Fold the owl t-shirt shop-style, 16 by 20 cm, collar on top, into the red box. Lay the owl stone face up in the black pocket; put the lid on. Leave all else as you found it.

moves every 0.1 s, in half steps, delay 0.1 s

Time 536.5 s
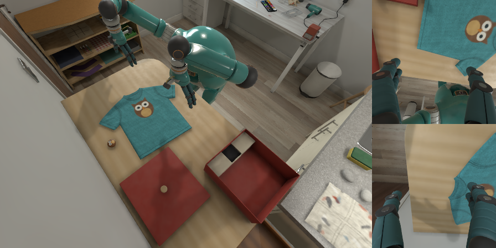C560 R421655444501600499574499432126t500425646i512574647m488574647e409625513 L497645373499600500426499567126t500575645i512426647m488426647e562623378

hold
R500496500 L500496500
R501488502e495498496 L501488502e501488502
R501476502e494492494 L501476502e502476503
R501466502e497480495 L501466502e503466505
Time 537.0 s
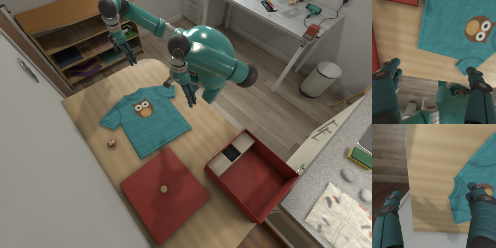C560 R421653444501600499574499432126t500425646i512574647m488574647e409625512 L497643373499600500426499567126t500575645i512426647m488426647e562622378

R500458500e500472496 L500458500498500501500e501460506
R500448500498500501500e503466493 L501448502e498454508
R502446499e503464493 L501446502e496454509
R501452502e504462495 L501452502e498456508
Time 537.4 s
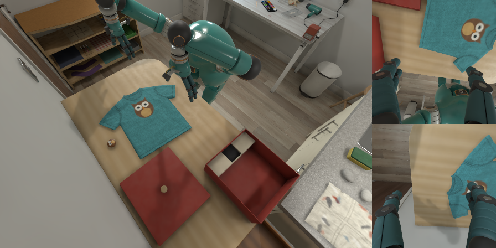C560 R421643444500600498574499432126t500425646i512574647m488574647e409619511 L497633374498600499426499567126t500575645i512426647m488426647e562613380

R501458502e504462500 L500458500e501458506
R500458500e504460500 L500458500e501458506
R500454500e507458500 L500456500e501456506
R501454502e507456500 L503454501e502456508
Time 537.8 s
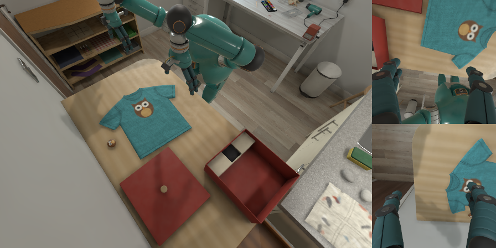C560 R422633444500600498574499432126t500425646i512574647m488574647e410610511 L497623374498600499426499567126t500575645i512426647m488426647e562604381

R501454502499500503500e508456502 L501454502498500501500e502454508
R503454501e509454504 L501454502e502456508
R503456501e510454505 L501456502e502456508
R501456502e510452505 L503456501e502456508
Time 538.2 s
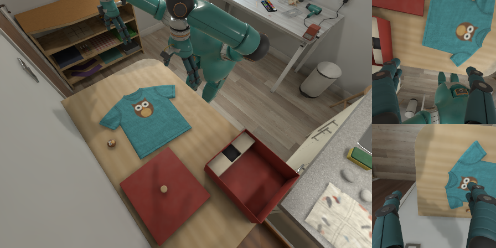C560 R422623445499600498574499432126t500425646i512574647m488574647e412601511 L498612374498600498426499567126t500575645i512426647m488426647e562594383

R501454502e513450506 L501454502e502454511
R501454502e517448508 L501454502e500454512
R501456502e520448509 L501456502e501456513
R500456500e523450507 L500456500e499456517
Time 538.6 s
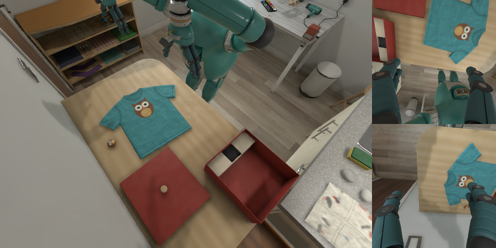C560 R422612445499600498574499432126t500425646i512574647m488574647e415589512 L498602375498600498426499567126t500575645i512426647m488426647e562583385

R499460498e526452505 L499460498e496458521
R498472497e528460504 L497472495e495466522
R495486496502500499500e526472501 L494488494502500499500e494472525
R494498494e517486497 L493500493502500499500e493484519
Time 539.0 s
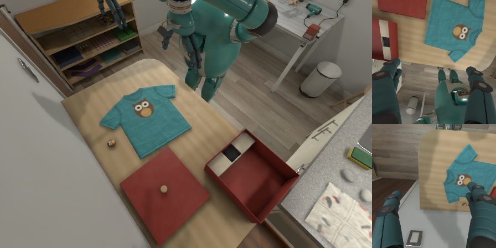C560 R422605445499600498574499432126t500425646i512574647m488574647e420579513 L498594374498600499426499568126t500575645i512426647m488426647e561574390

R493510493503500498500 L493512493503500498500
R495510496
hold
hold
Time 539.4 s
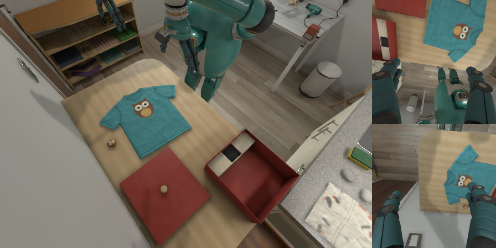C560 R421607443501600501574500432126t500425646i512574647m488574647e422579512 L496597373500600501426499567126t500575645i512426647m488426647e559573392

hold
E500505
R499498498 E500526
E501558
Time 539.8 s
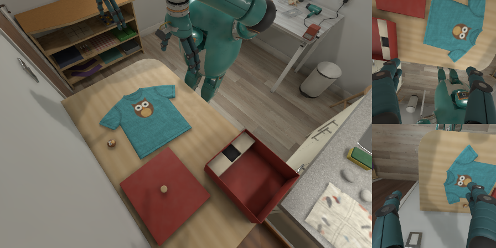C560 R421606444500600500574499433126t500425646i512574647m488574647e422578512 L497596373499600500426499568126t500575645i512426647m488426647e559573392

E501589
E501606
E501604
E501583
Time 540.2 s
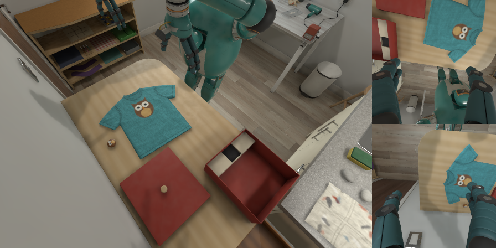C560 R421606444500600500574499433126t500425646i512574647m488574647e422578512 L497596373499600500426499568126t500575645i512426647m488426647e560573392

E500550
hold
hold
hold
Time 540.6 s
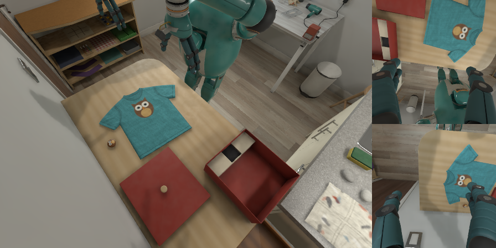C560 R421606444500600500574499433126t500425646i512574647m488574647e422578512 L497596373499600500426499568126t500575645i512426647m488426647e560573392

hold
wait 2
R505508497500494500500t500506500i500494500m500494500 L501510497500494500500t500494500i500506500m500506500e507496500
R509520495500490500500t500512500i500488500m500488500e498502504 L501524495500488500500t500488500i500512500m500512500e514494501
R509528492500486500500t500511500i500489500m500489500e500496507 L500532493500486500500t500488500i500512500m500512500e516496500
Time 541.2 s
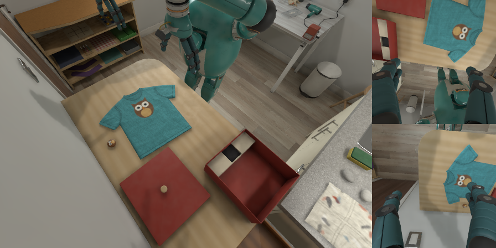C560 R421606443500600500575499434126t500426646i512572647m488572647e422578512 L497596373499600500425499566126t500574646i512427647m488427647e560572392

R511524491498484501500t500510499i500490499m500490499e503490510 L500528493498486501500t500490500i500511500m500511500e515494502
R513532490500484500500t500507500i500489500m500489500e502496503 L500536493500484500500t500493500i500511500m500511500e512502497
R513532490499484498500t500506500i500489500m500489500e498502501 L500536493500482500500t500495500i500511500m500511500
R512536488499482498500t500505500i500488500m500488500 L499540491500482500500t500495500i500511500m500511500
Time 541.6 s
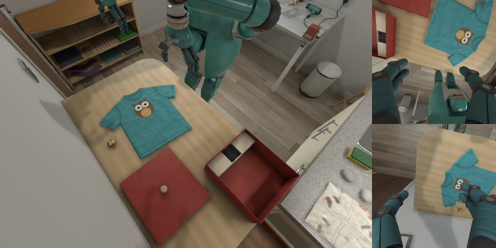C560 R424613442500600500582500442100t500440646i512558647m488558647e422577513 L497603371499600500418499557100t500560646i512442647m488442647e563572392

R512538488500482500500t500506500i500489500m500489500 L499542491500482500500t500494500i500511500m500511500
R513536487500480500500t500507500i500489500m500489500 L501542490500480500500t500492500i500511500m500511500
R516538488500480500500t500508500i500488500m500488500 L501544490500480500500t500492500i500511500m500511500
R516540488500478500500t500509500i500488500m500488500 L500548488500480500500t500491500i500512500m500512500
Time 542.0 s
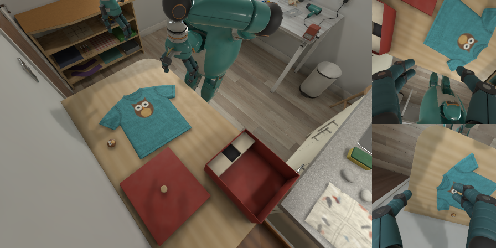C560 R427621439501600500589499454080t500447646i512544647m488544647e421580512 L496613369499600500411499545080t500553646i512456647m488456647e565575390

R515544486500478500500t500509500i500489500m500489500 L500548488498478501500t500491500i500511500m500511500
R515544486500478500500t500509500i500495500m500495500 L500550488498478501500t500491500i500505500m500505500
R515544486500478500500t500509500i500496500m500496500 L501550490500478500500t500491500i500504500m500504500
R517544485500476500500t500511500 L500552488500476500500t500489500
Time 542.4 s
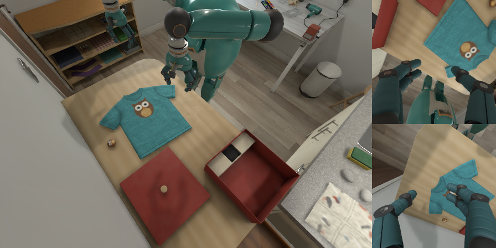C560 R430630436501600500595499470058t500457646i512532647m488532647e419584510 L496623367499600500405499530058t500543646i512467647m488467647e567579387

R517546485500476500500t500503499i500495499m500495499 L500552488500476500500t500497499i500505499m500505499
R517548485500476500500t500510498i500490498m500490498 L500554488500476500500t500489498i500511498m500511498
R515548486500476500500t500502500i500499500m500499500 L500554488500476500500t500497499i500502499m500502499
R517546485500476500500t500510498i500496499m500496499 L500554488500476500500t500490498i500505499m500505499
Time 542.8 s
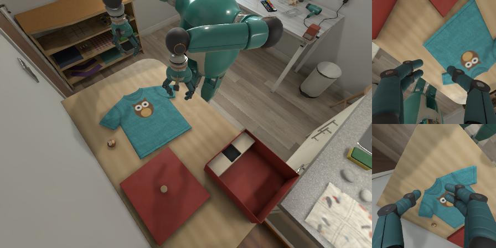C560 R434641433501600500599499487044t500466645i512527646m488527646e418589506 L496635364499600500401499512045t500534645i512472646m488472646e568583385

R517548485500476500500t500500501i500505501m500505501 L500554488500476500500t500501501i500495501m500495501
R517548485500476500500 L500554488500476500500
R515548486500476500500 L498552489500476500500
R517546485500476500500 L498552489499478498500
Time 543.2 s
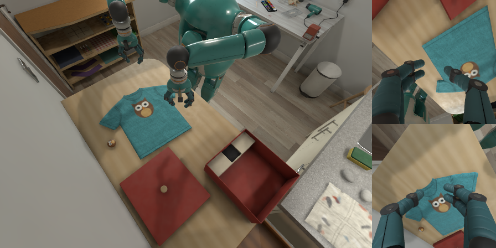C560 R437651430501600500600499506040t500470645i512528646m488528646e418594502 L496647362499600500400499494040t500530645i512472646m488472646e568587383

R515544486500476500500 L500552488499478498500
R515544486500478500500 L500550488500478500500
R515544486500478500500 L501548490500478500500
R515542486500478500500 L501548490500478500500
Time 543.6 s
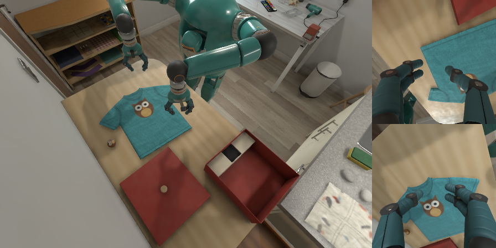C560 R441661427501600500597499523043t500469646i512530647m488530647e418599498 L496658359500600500403500477043t500531646i512471647m488471647e566591381

R513540487498480501500 L498546489498478501500
R513538487498480501500 L498544489498480501500e493512497
R514538489500480500500 L499542491500482500500e492510498
R513536490500482500500 L500540493500482500500
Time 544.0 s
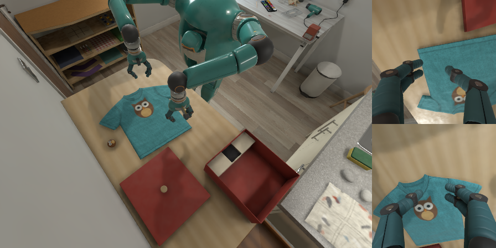C560 R444670424500600500592500539043t500469646i512530647m488530647e419604494 L496669357500600500408500461043t500531646i512471647m488471647e565595380

R512534488500484500500 L500540493500482500500
R510532489500484500500 L499536491500484500500
R511530491500484500500 L500534493500486500500
R509528492500486500500 L500532493500486500500
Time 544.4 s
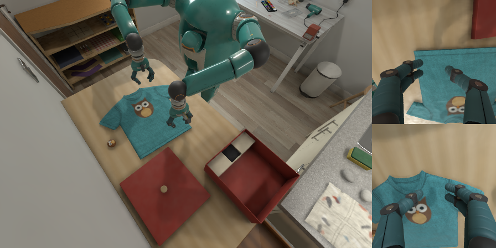C560 R447678422500600500586500550043t500469646i512530647m488530647e420609491 L496677355500600500414500449043t500531646i512471647m488471647e563598379

R508524493500488500500 L500528493500488500500
R505516497 L501516497500492500500
R502504499500498500500 L500504500
hold
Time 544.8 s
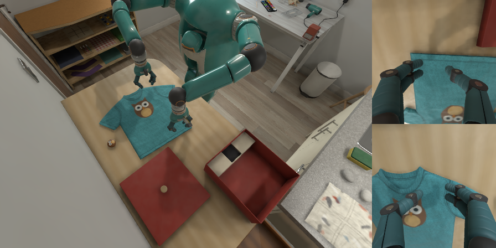C560 R448683420500600500582500557043t500469646i512530647m488530647e421612489 L496683354500600500419501442043t500531646i512471647m488471647e561601378

hold
R502506499 L498506501
R501512497 L497512502
R499516498 L498516504
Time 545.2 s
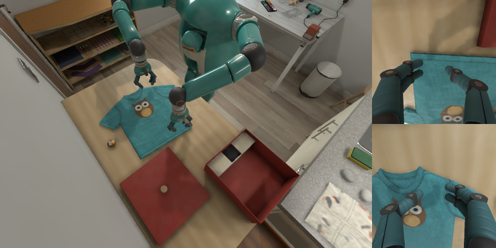C560 R449683420500600500582500558043t500469646i512530647m488530647e421612489 L496683354500600500419500442043t500531646i512471647m488471647e561601378

R501518497 L498518504
R502520499 L498520504
R502520499 L498518504
R501516497500498500500 L498516504
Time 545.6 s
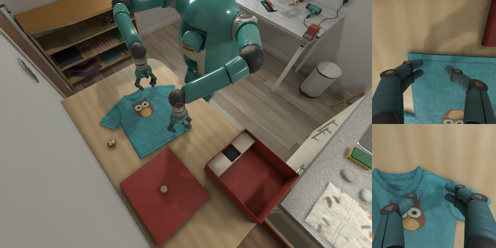C560 R449687420500600500582500557043t500469646i512530647m488530647e421614488 L495687355500600500419500442043t500531646i512471647m488471647e560603378

R501514497 L498514504
R500508500
L500502500
hold
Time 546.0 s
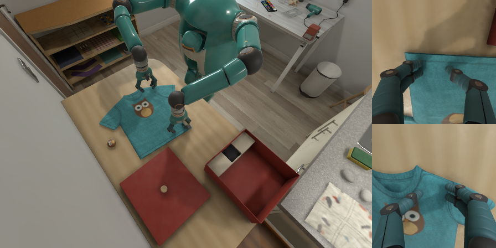C560 R449690420500600500581500558043t500469646i512530647m488530647e422616487 L495690355500600500419500442043t500531646i512471647m488471647e560604378

hold
R500502500 L500502500
R500504500 L500504500
R500504500 L500506500
R500504500 L500506500
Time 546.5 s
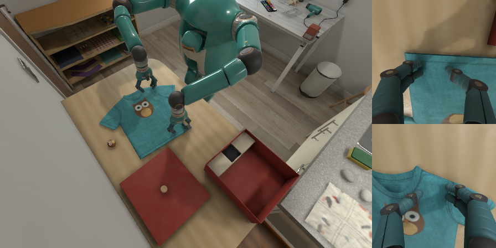C560 R449690420500600500581500558043t500469646i512530647m488530647e421616488 L495690355500600500419500442043t500531646i512471647m488471647e560605378

R500504500 L500508500498502501500
R500504500 L500508500
R500506500 L500508500500500500500
R499508498
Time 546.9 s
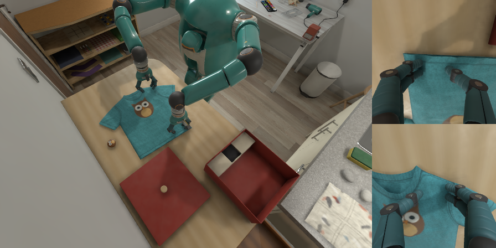C560 R449691420500600500581500558043t500469646i512530647m488530647e421616487 L495691355500600499418499443044t500531646i512470647m488470647e560605378

R499506498
R499504498
R502504499 Lt500501500
R502504499
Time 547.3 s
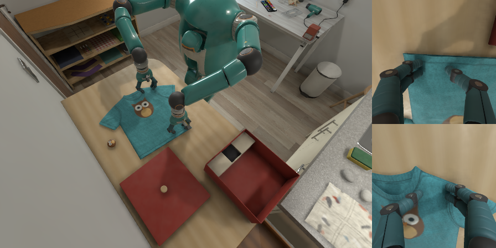C560 R449693420500600500581500558043t500469646i512530647m488530647e422617487 L495691355500600500418500442044t500531645i512470647m488470646e559605378

R500504500 L500506500
R499506498
R499506498
hold
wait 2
